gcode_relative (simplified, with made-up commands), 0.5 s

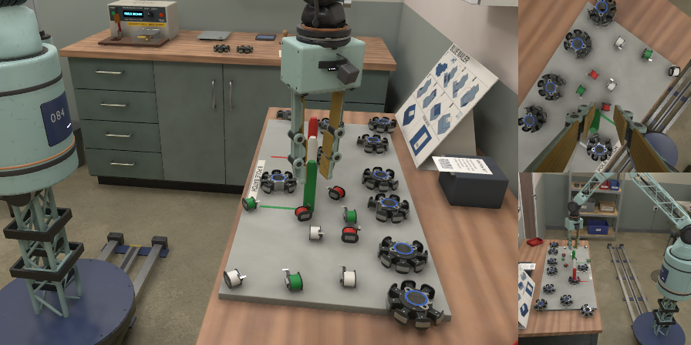R 819 -292 993, 0 2 -100, -89 -46 -1, 43. Base. Camera 806 -1071 1384, -10 88 -46, 99 12 1

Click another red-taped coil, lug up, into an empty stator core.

G91 G1 X-3.9 Y-6.1 Z-62.7 A0.1 B-0.1 C-1.3 S42.7
